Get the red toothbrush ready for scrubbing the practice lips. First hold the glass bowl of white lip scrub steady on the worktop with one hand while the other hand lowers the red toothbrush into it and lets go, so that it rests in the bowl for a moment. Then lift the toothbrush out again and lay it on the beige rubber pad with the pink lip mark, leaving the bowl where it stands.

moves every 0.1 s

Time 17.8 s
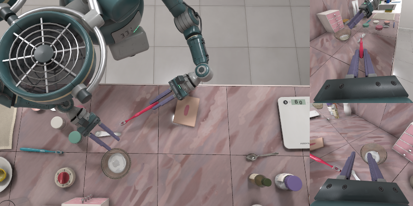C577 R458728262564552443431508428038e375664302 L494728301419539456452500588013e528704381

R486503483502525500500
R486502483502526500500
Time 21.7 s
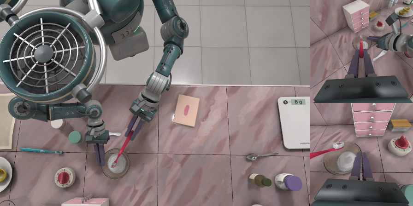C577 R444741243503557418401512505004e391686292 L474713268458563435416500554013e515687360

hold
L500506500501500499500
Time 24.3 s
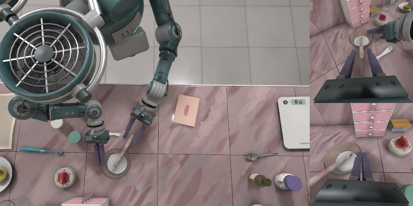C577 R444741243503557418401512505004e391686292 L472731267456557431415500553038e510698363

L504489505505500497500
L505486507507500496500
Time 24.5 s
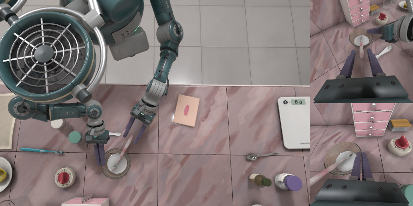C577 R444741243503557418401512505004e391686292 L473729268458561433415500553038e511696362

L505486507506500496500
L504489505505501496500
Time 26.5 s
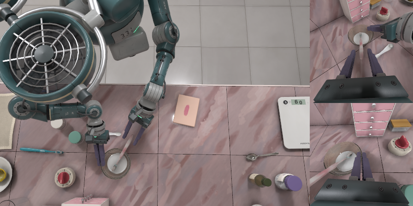C577 R444741243503557418401512505004e391686292 L472732267460567437415500553038e507693359

L500502499500500500472
L500501500
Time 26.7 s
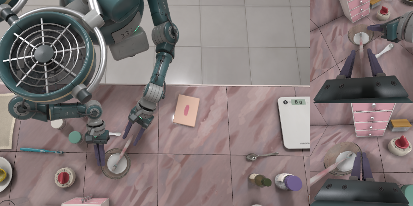C577 R444741243503557418401512505004e391686292 L472732266460567437415500553038e507693359

hold
hold
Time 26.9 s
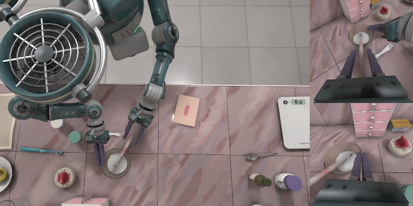C577 R444741243503557418401512505004e391686292 L472732266460567437415500553032e507693359

hold
hold
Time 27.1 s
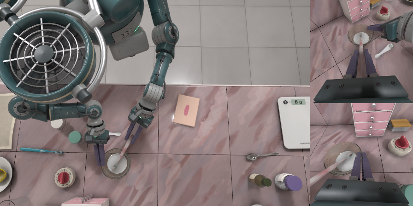C577 R444741243503557418401512505004e391686292 L472732266460567437415500553014e507693359

hold
L500500500500500500495
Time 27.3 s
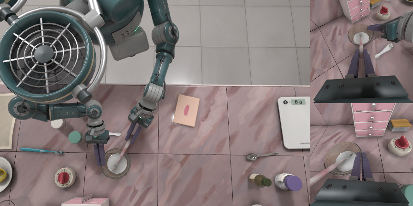C577 R444741243503557418401512505004e391686292 L472732266460567437415500553013e507693359

hold
hold
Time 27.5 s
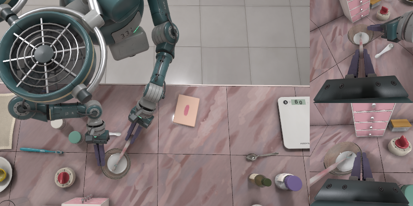C577 R444741243503557418401512505004e391686292 L472732266460567437415500553012e507693359

L500496500
R500500500500500500534 L501490501
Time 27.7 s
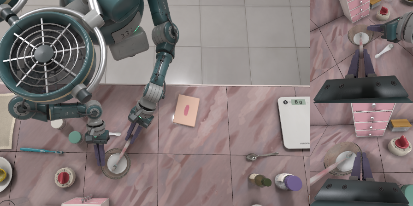C577 R444741243503557418401512505004e391686292 L472731266460567437415500553012e507693359

L501480501e510491500
L502473501
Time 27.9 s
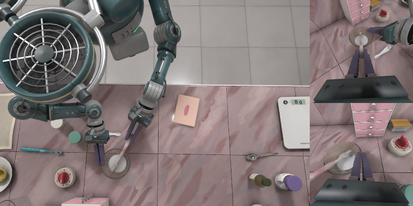C577 R444741243503557418401512505009e391686292 L473727267460567437415500553012e509692359

L504470502499500501500
R500500500 L509472504498499502500
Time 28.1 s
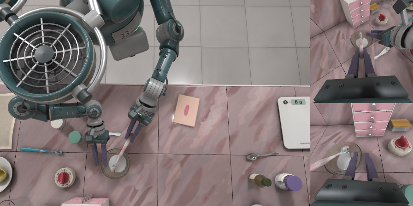C577 R444741243503557418401512505027e391686292 L474721267460566436415500553012e511689359

L522481506496497502500
L535491509494495503500
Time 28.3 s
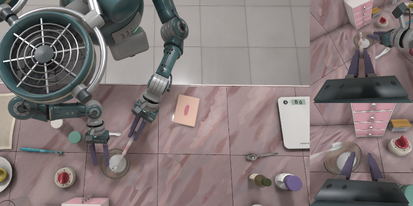C577 R444741243503557418401512505038e391686292 L479717269461563433414501551012e515689360

R500499501 L546500514492493505500
R500496502 L551506518491493505500
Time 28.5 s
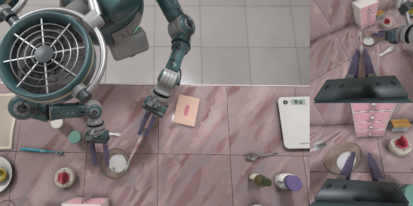C577 R444741243503557418401512505038e391686292 L488718272462558428411500546012e521694366

R501490503 L552511523491492505500
R503483505 L549513527491493504500e527523547
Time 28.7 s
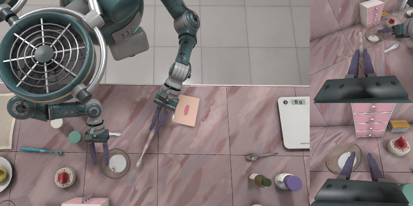C577 R444739244503557418401512504038e391685292 L499720277464552422409500542012e527699375

R512477505 L546515532492493504500e523520551
R523474504 L543517536492493504500e517518553
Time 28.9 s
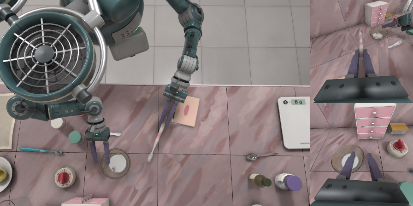C577 R447734245503557418401512505038e391684291 L508723283467546418407500537012e532703385

R538473500 L540519539492494503500e512516554
R546474498500500500540 L537520540492494503500e508512554
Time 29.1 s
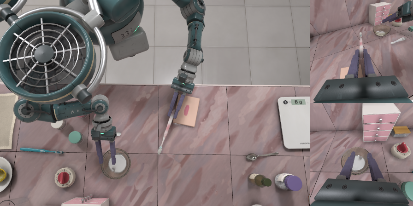C577 R455728245503557418401512505038e396686289 L515727291470541414406500533012e535707396

R546476497500500500540 L535520542493494502500
R538481498500500500540 L533520543493495502500
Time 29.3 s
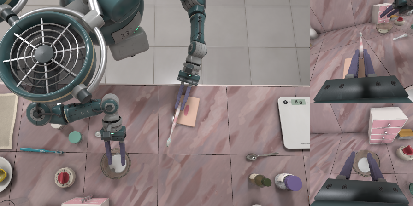C577 R464724245503557418401512505043e405689287 L522731300473536411404500529012e536708407

R524488498500500500540 L531522544494495502500
R512494499499499500532 L530521543494495502500
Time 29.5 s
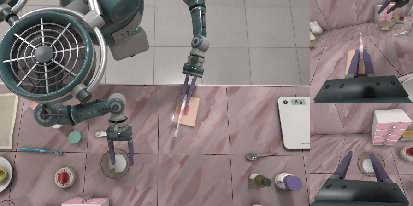C577 R469722244503557418401512505061e411690286 L529735309476532408403500526012e535709416

R504497499 L525518537494496501500
L519514529495497501500
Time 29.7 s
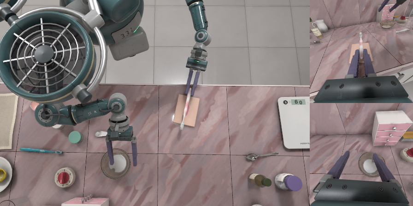C577 R469721244503557418401512504079e412690286 L534739317478528407403500523012e532711424

R500500500500500500500 L510508517
L504504507499499500500
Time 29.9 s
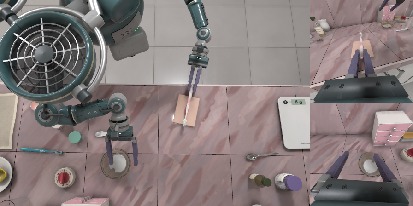C577 R469721244503557418401512504080e412690286 L535740320479526406402500522012e529713427

hold
hold
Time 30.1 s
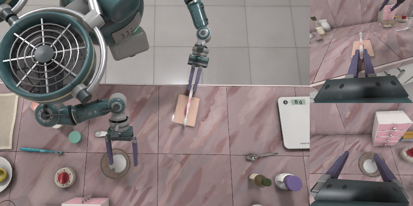C577 R469721244503557418401512504080e412690286 L536740320479526406402500522012e529713427

hold
hold
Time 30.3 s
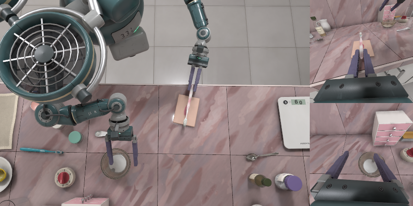C577 R469721244503557418401512504080e412690286 L535740320479526406402500522012e529713427

L499504498
L498508497
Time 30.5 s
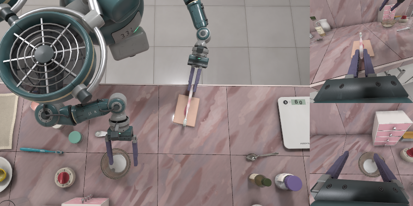C577 R469721244503557418401512504080e412690286 L535741319479526406402500522012e529713427

L498513496
L498514495
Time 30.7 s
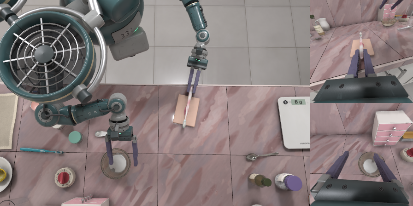C577 R469721244503557418401512504080e412690286 L535744318479526406402500522012e527715425

L499513496
L499510497
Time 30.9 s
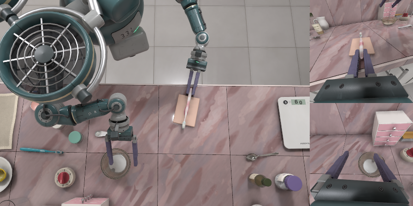C577 R469721244503557418401512504080e412690286 L535746318479526406402500522012e526716424

L500507499
L500504499500500500526
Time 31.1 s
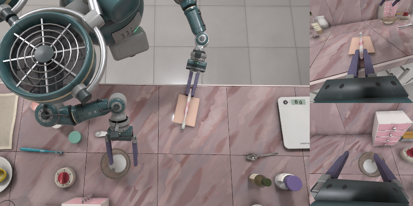C577 R469721244503557418401512504080e412690286 L535748317479526406402500522012e525717423

hold
hold
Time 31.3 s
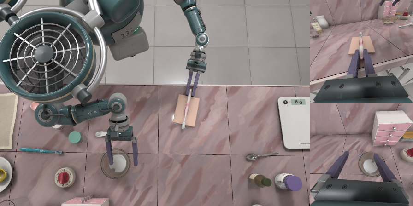C577 R469721244503557418401512504080e412690286 L535748317479526406402500522018e525717423

hold
hold
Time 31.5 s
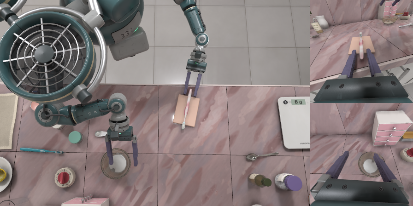C577 R469721244503557418401512504080e412690286 L535748317479526406402500522036e525717423

hold
hold
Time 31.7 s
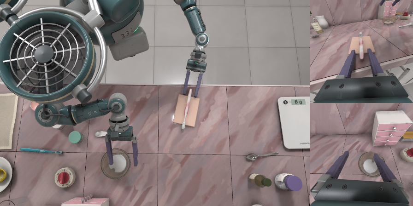C577 R469721244503557418401512504080e412690286 L535748317479526406402500522038e525717423

hold
L501495502
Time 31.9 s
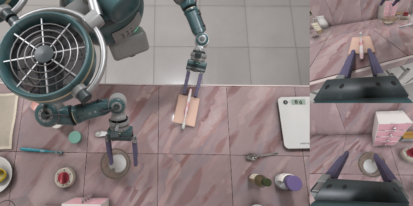C577 R469721244503557418401512504080e412690286 L535748317479526406402500522038e525717423

L501489504
L501478505
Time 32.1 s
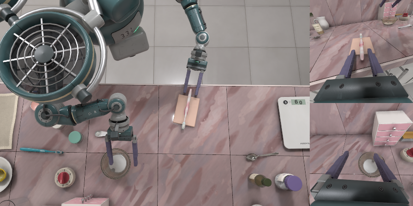C577 R469721244503557418401512504080e412690286 L535745318479526406402500522038e526716424

L500470504500500500540
L500465499500500500540
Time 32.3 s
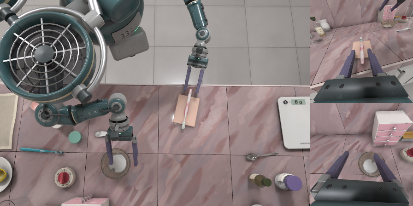C577 R469721244503557418401512504080e412690286 L535738319479526406402500522038e529713427

L499467496500500500540
L499477495500500500540
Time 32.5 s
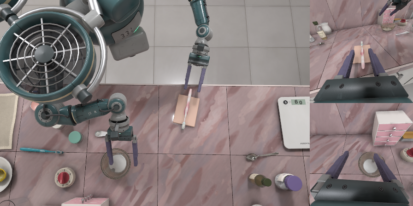C577 R469721244503557418401512504080e412690286 L535732318479527406402501522048e533709428

L499489497500500500536
hold
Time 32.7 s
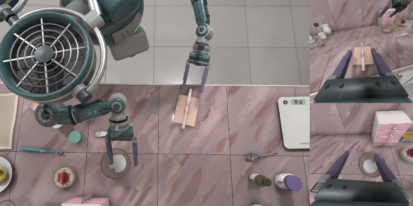C577 R469721244503557418401512504080e412690286 L535730317479527406402500521066e534707428

L500499499
L500499500
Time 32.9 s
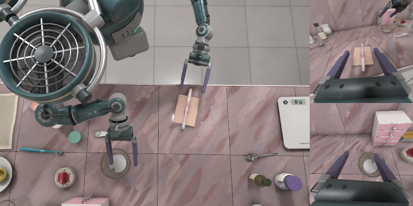C577 R469721244503557418401512504080e412690286 L535730317479527406402500522080e534707427

hold
L500500500
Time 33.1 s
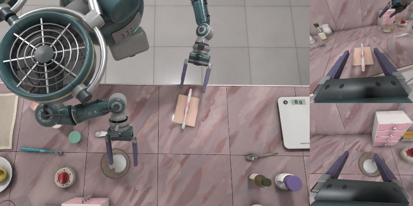C577 R469721244503557418401512504080e412690286 L535730317479527406402500522080e534707427

hold
hold
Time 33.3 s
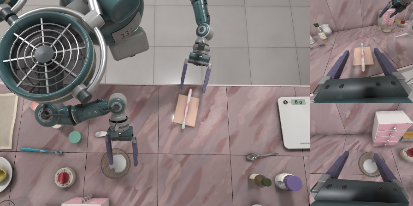C577 R469721244503557418401512504080e412690286 L535730317479527406402500522080e534707427

hold
hold
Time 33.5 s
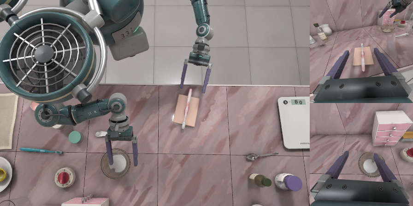C577 R469721244503557418401512504080e412690286 L535730317479527406402500522080e534707427

hold
hold
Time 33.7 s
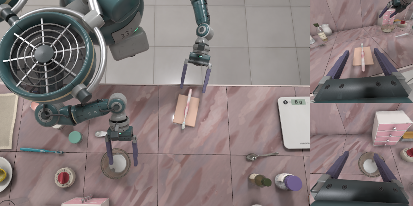C577 R469721244503557418401512504080e412690286 L535730317479527406402500522080e534707427

hold
hold
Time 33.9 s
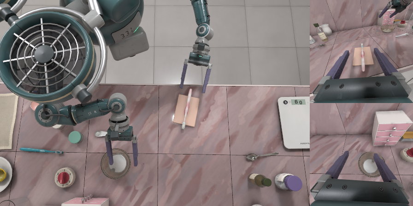C577 R469721244503557418401512504080e412690286 L535730317479527406402500522080e534707427

hold
hold
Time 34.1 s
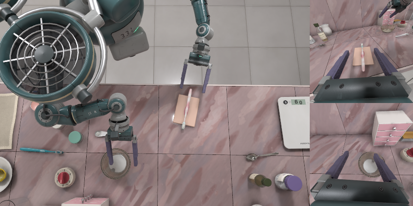C577 R469721244503557418401512504080e412690286 L535730317479527406402500522080e534707427

hold
hold
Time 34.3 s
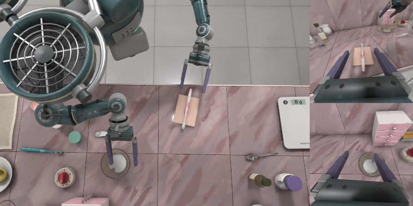C577 R469721244503557418401512504080e412690286 L535730317479527406402500522080e534707427

hold
hold
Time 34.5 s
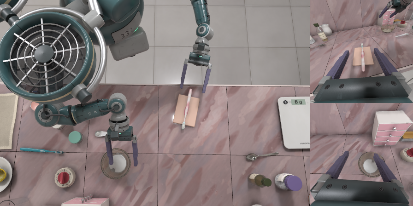C577 R469721244503557418401512504080e412690286 L535730317479527406402500522080e534707427

hold
hold
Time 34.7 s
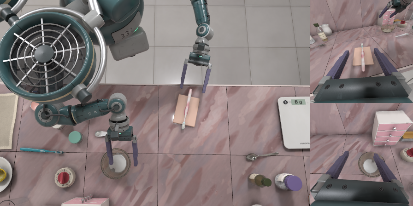C577 R469721244503557418401512504080e412690286 L535730317479527406402500522080e534707427

done
